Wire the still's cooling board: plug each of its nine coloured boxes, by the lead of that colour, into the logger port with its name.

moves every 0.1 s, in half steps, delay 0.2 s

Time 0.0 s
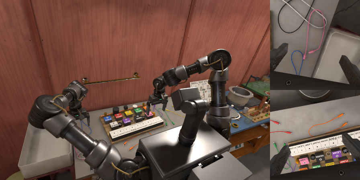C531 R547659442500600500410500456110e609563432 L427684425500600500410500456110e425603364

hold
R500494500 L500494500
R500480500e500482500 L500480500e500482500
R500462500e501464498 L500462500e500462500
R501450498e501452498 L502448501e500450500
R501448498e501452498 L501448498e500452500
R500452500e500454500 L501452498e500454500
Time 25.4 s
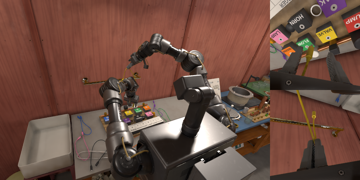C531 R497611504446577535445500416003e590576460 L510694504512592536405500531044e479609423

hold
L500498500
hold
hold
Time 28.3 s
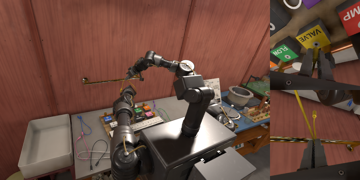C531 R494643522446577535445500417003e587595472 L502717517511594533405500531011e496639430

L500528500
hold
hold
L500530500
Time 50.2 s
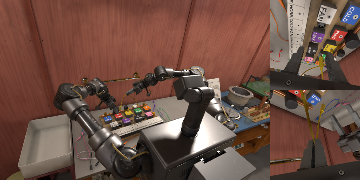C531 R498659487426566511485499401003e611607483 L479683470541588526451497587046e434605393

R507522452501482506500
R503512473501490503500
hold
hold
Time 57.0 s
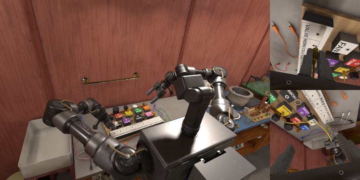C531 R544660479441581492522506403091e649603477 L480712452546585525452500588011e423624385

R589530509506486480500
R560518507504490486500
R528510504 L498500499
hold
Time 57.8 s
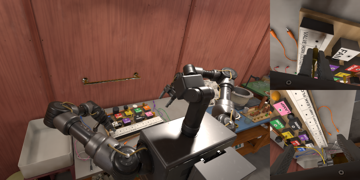C531 R566667482456589490535507407091e657603474 L479714452545586525452500588011e423624385

L500518500
L500526500
L500528500
L498526499
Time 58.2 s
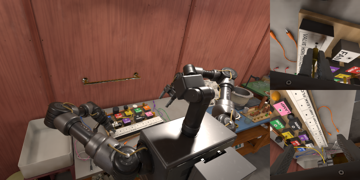C531 R566667482456589490535507407091e657603474 L479716453545586525452500588011e423626385

L498526499
hold
L500522500
L500522500
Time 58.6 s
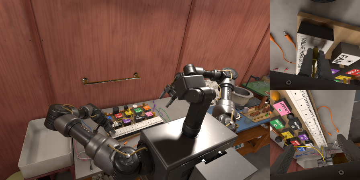C531 R566666481456589490535507407091e657603474 L479718452546585526452499588011e423628385

hold
L500524500
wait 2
L500526500
L500530500
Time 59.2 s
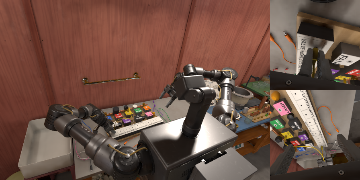C531 R566666481456589490535507407091e657603474 L479718452546585526452499588011e423628385

L500532500
L500534500
R497502505 L500532500
L500530500
L500532500
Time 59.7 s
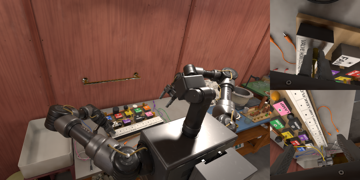C531 R566666481456589490535507407091e657603474 L479719452546585526452499588011e423629385

hold
hold
L500518500496500502529
L500506500
L500504500
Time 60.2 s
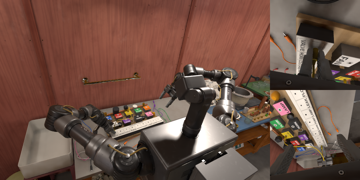C531 R566666481456589490535507407091e657603474 L479719452547585526452499588011e423629385

hold
hold
hold
hold
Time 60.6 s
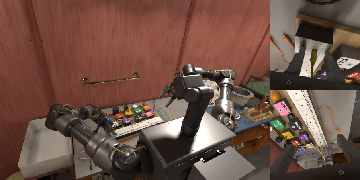C531 R566667482456589490535507407091e657603474 L479720453546585525452500588040e423629386

hold
L500500500
hold
hold
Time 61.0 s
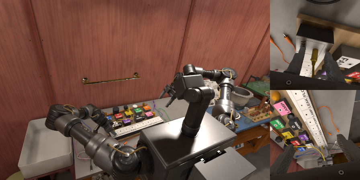C531 R566667482456589490535507407091e657603474 L479720453546585525452500588040e423629386

hold
R535506505503496492500 L490472494500500504500
R572512510505490484500 L479440489497500508500
R604516511508484479500 L474410486493500515500
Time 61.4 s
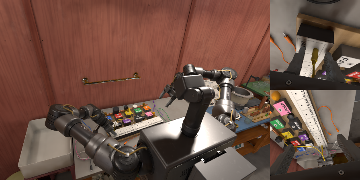C531 R566666481456589490535507407091e657603474 L479719452546585525452500588040e423629386

R615518513509482478500e539492475 L475400484488500519500e516406493
R615520523509482478500e535488475 L478398486487500525500e530396505
R615520535509482475500e529478473 L479400489485500528500
R612518544509482475500e520482480 L484418492487500525500
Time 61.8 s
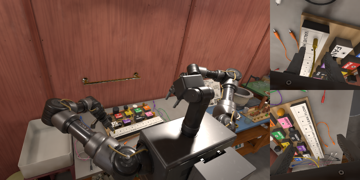C531 R582669484468594491544506410091e664603470 L475705450539590522452500588040e423616383

R609520548509482475500e514480481 L487436494488500519500
R602528541509484478500e515486484 L492466495
R595538529508484479500e517498487 L496486500497500505500
R562554511506488483500e513514499
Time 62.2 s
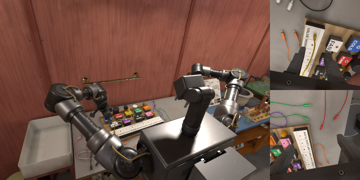C531 R604673491483598493555504417091e669600466 L472688448524596514452499588040e430600384

R527568498506490487500e500524512 L500500500
R503584492505494492500e493538522
R499592490503496495500
R513598487502498497500
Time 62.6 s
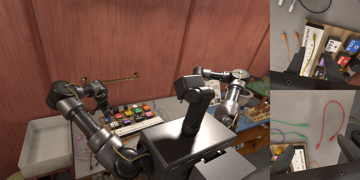C531 R617683494495600497562501422091e671601465 L471686448522597513452499588040e432598385

R531596484
R542576482501498498500
R538552481
R523524486
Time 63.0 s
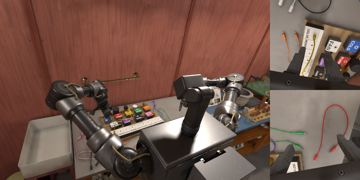C531 R619701492498600498564500423091e672611468 L471687448522597513452499588040e431598385

hold
R500500500
hold
hold
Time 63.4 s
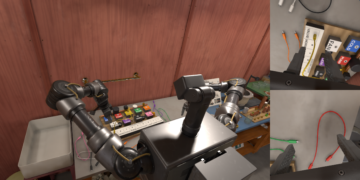C531 R625708489498600498565500424091e676616466 L471686448522597513452499588040e431598385

R484524488496500507460e500522504 L500500500
R466548471490500512460e502544508
R452572460484500518460e503568511
R449580461483500520500
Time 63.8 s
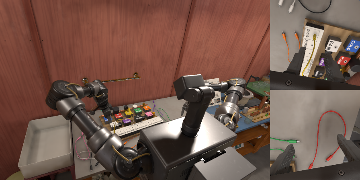C531 R624709489497600498565500424091e676617467 L471686448522597513452499588040e431598385

R461586468488500516460
R475584480494500510460
R488570490497500505470
R495550497
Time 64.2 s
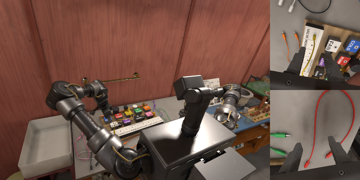C531 R615725482486598488565500424048e675629470 L471687448522597513452499588040e432598385

R500528500
hold
hold
R500500500500500500482
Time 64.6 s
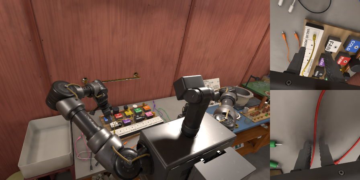C531 R613736481484598486565499424018e673635471 L471687448522597513452499588040e432598385

hold
hold
hold
hold
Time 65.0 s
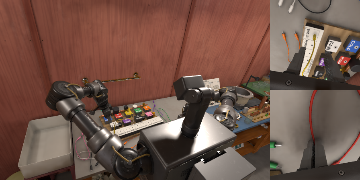C531 R613736481484598486565500424003e673635471 L471687448522597513452499588040e432598385

hold
R495482497499500502500 L490482494503492495540
R489464495497500505500 L477462488508482491540
R482446491496500507500 L463444479511474486540
R478442486493500507500 L459438474512472484540
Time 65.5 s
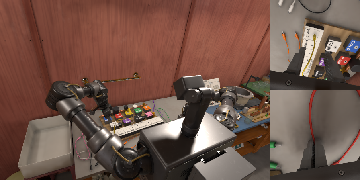C531 R613735481484598486565500424003e673634471 L471686448522597513451499587040e431598384

R471438486492500509500 L458436473513472482540
R466436486490500512500e505474496 L460436477513472482531e463500408
R460424484489500514500 L462440478512472484500e470500413
R453408480485500516500 L463440479511472486500
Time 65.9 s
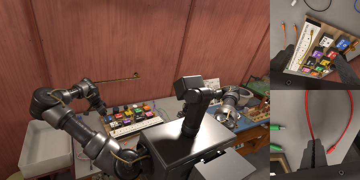C531 R609724479479596482565500424003e675631470 L463674443528592526436498576093e422598367

R448398474484500518500 L468452482510478488500
R442392473483500520500 L475462487508484491500
R437394472482500522500 L485480493505490496500
R434394473479500522500e498472499 L496492500501496498500
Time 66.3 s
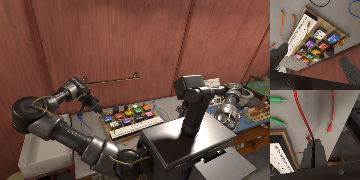C531 R600707475469591474564500424003e676625468 L456663439531587539423500564109e417598352

R435392471479500522500e494470498
R439390473481498523500
R447386476481500523500
R453384480482500522500
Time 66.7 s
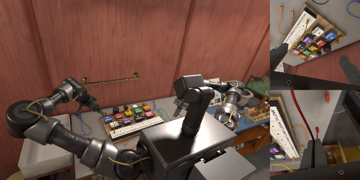C531 R588686470456582463564500423003e675619468 L454660439532585541420500560109e416599349

R456384484483502520500
R454386487487504518500e494478498
R454384495488506516500e491474499
R457382497489506514500e488472500
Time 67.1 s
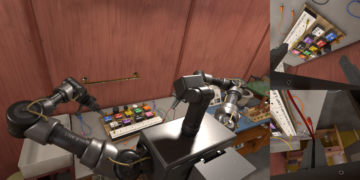C531 R578664465446571454564500423003e675616467 L454660439532585541420500560109e416599349

R462380500490506512500e486470500
R467380503494508510500
R466378509495510508500
R462384512497512505500
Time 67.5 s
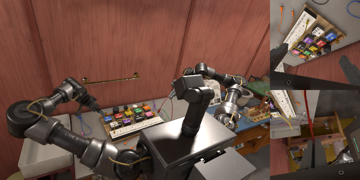C531 R569638465437561452561500421003e672609467 L454660439532585541420500560109e416599349

R451390514498514503500
R441398519499516502500 L498500499
R428410523499518502500e441446508
R425424526499518502500e440446505 L503500502500498500500
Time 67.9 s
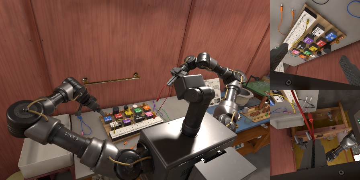C531 R563619467432558455555500416003e667602468 L454660439532585541420500560109e416599349

R419432527499520502500 L524504518496488502500
R415438529501520503500 L549508535491478504500
R407444531501522503500 L570512551487470506500
R401454537501524503500 L577514558485466505500e553460604
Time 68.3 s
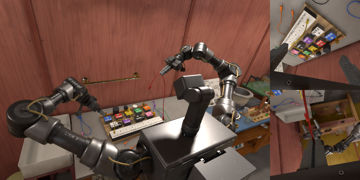C531 R548603471427557463545499411003e655592469 L455661440530586542419501558109e417598350

R393466539499524502500 L581514558485462505500e567456611
R386476539501524503500 L580514557485462505500e578460613
R383482540501524503500 L579514555487462506500e588468612
R383484540501524503500 L579514559484464507500e597474613
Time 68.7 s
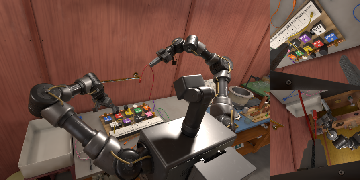C531 R529593478422557474531500405003e638583470 L470663450518591538408502538109e427591370

R390486539501524503500 L573512572487466506500e603484610
R402488535501522503500 L563508587490472505500e604496601
R418492529501518503500 L545506594493482503500e592510586
R433492524501514503500 L524502593497492501500e574516566
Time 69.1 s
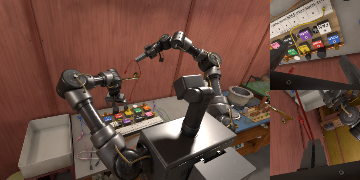C531 R507590485418556486516500401003e618579469 L485666462506595532401501515109e445586391

R442492520501512503500 L509500579e554514546
R444492517499512502500 L503500563
R454494513500510500500 L501498550
R468496510502508501500 L501498543
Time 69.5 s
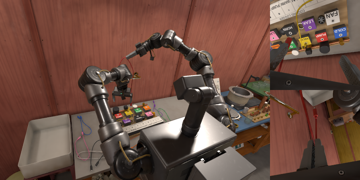C531 R492588491416555495505500400003e601577465 L491667481502596529400500506109e463588407

R484496507502504501500 L502500542
R496498502 L504500543
L504500543
L503498540
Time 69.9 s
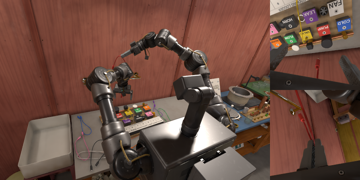C531 R485587493416554499501500400003e596577463 L491667489502596529400501507109e467590411

L503500525
hold
hold
L498498499
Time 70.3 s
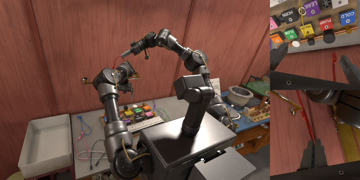C531 R486587493416554499501500400003e596577463 L492667496502596529400500507109e474593415

hold
hold
hold
hold
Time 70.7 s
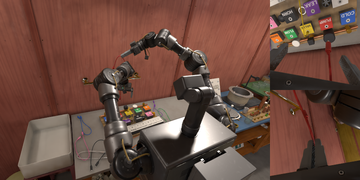C531 R486587493416554499501500400003e596577463 L492667497502596530400500507109e474593415

hold
hold
hold
hold
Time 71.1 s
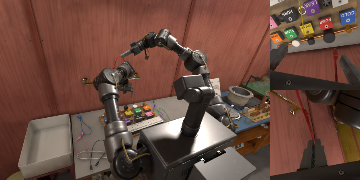C531 R486587493416554499501500400003e596577463 L492667497502596530400500507109e474593415

hold
hold
hold
hold
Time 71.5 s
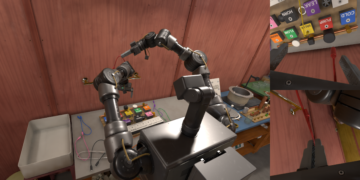C531 R486587493416554499501500400003e596577463 L492667497502596530400500507109e474593415

hold
hold
L487512509506500499465
L476526516512500500500
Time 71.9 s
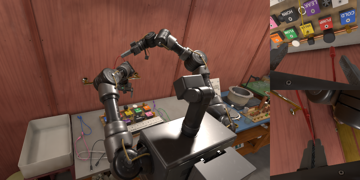C531 R486587493416554499501500400003e596577463 L492667497502596530400500507109e474593415

L469532519514500500500
L475528517513500499500
L484514511
hold
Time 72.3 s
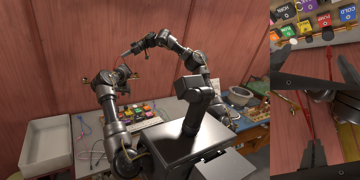C531 R486587493416554499501500400003e596577463 L488671499502593536400500507083e468597415

hold
hold
hold
hold
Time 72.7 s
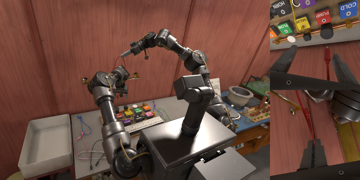C531 R486587493416554499501500400003e596577463 L486673500503592538400500507074e467598415

hold
hold
L501500498
hold
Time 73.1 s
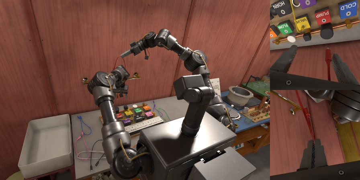C531 R486587493416554499501500400003e596577463 L486673500503592538400500507074e467598415

L500500500500500500460
L500500500500500500460
L500500500500500500460
L501500498500500500460
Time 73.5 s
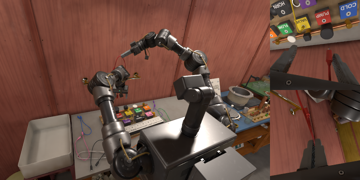C531 R486587493416554499501500400003e596577463 L486673500503592538400500507073e467598415

L500500500500500500460
L500500500500500500462
hold
hold
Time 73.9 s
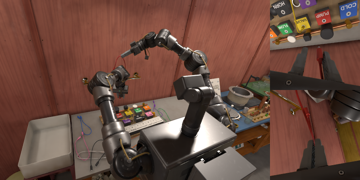C531 R486587493416554499501500400003e596577463 L486673500503592538400500507017e467598415

hold
hold
R491524518 L493508507497490501500
R484552537 L483518515496480500500
R477580552 L476534527493470500500
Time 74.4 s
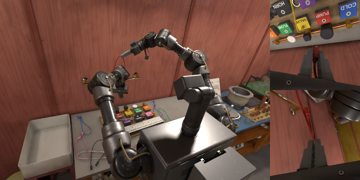C531 R486587493416554499501500400003e596577463 L486673500503593538400500506011e467598415

R476590556 L474550531493468500500
R481600545 L480572525493474500500
R488602530 L486588515497482501500e519560526
R494608513 L492600505e504558519
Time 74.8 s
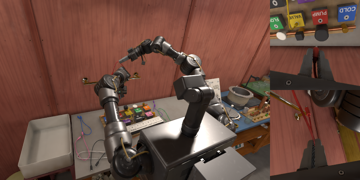C531 R481602502416555499501500400003e592584467 L482680505496594533401501487011e473604420

R497608505e524558537 L497602501e495560516
R500608500e524556534 L498600499500500500500e491572511
R500604500e520556529 L500594500e494574510
R500586500e514548523 L500576500
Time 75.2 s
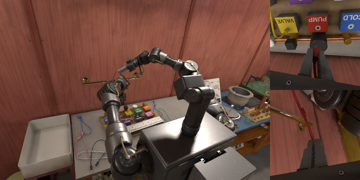C531 R480623505416554499501500400003e594596475 L481699506494595532402500482011e475616424

R501562498 L500556500
R502532497 L499530497
hold
hold
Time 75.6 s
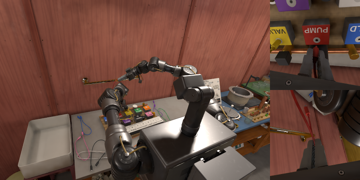C531 R480639505416554499501500400003e597605479 L480713507494595532402500482011e475628426

L500498500
R500500500
hold
R500500500
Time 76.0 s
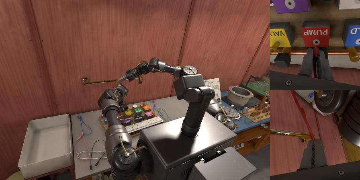C531 R480640505416554499501500400003e597606480 L480714506494595532402500482011e475629426

hold
hold
L500502500
L500512500
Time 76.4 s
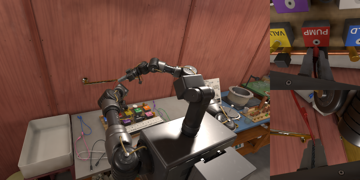C531 R480640505416554499501500400003e597607480 L480714506494595532402500482011e475629426

L501520498
L501526498
L500526500
L500524500
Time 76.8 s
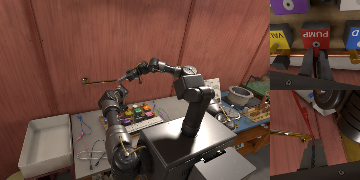C531 R480640505416554499501500400003e597607480 L481717506494595532402500482011e475630426

L500524500
L500528500
L500528500
L500530500
